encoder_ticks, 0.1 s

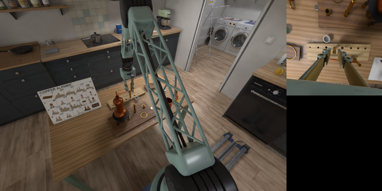R joints 14 56 87 0 37 -9, 885 -216 127, 0 0 -100, 9 100 0, 32. Torso joints 222. Base. Camera 50 165 898, 61 -40 -68, -54 -84 0
2210,2687,3037,2050,2472,1943,32,222,0,0,2048

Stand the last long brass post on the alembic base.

2210,2694,3038,2050,2462,1943,9,223,0,0,2048
